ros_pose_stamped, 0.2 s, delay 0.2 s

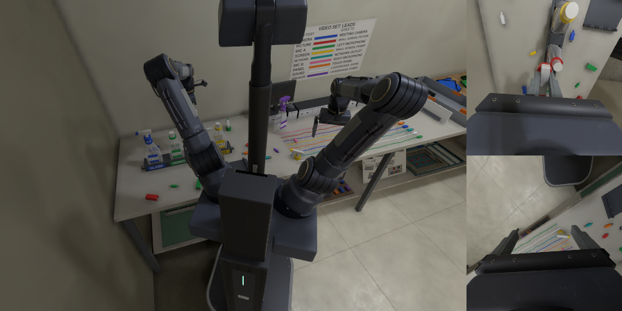R 332 -252 319, 0 0 -100, 0 100 0, 110. L 443 419 278, 1 1 -100, -84 -55 -1, 16. Base. Camera -536 -69 970, 70 20 -69, 24 -97 -3
right_pose: {position: {x: 0.3318, y: -0.2516, z: 0.3187}, orientation: {x: 0.000, y: 1.000, z: -0.001, w: 0.000}}
right_gripper: {position: 0.1100}
left_pose: {position: {x: 0.4435, y: 0.4187, z: 0.2779}, orientation: {x: -0.879, y: 0.476, z: -0.002, w: 0.004}}
left_gripper: {position: 0.0161}
base: {forward: 0.0000, left: 0.0000, turn_left: 0.000}

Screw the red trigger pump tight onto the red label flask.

right_pose: {position: {x: 0.3319, y: -0.2517, z: 0.3187}, orientation: {x: 0.000, y: 1.000, z: 0.000, w: 0.000}}
left_pose: {position: {x: 0.4353, y: 0.4138, z: 0.2750}, orientation: {x: -0.881, y: 0.473, z: -0.002, w: 0.004}}
left_gripper: {position: 0.0084}
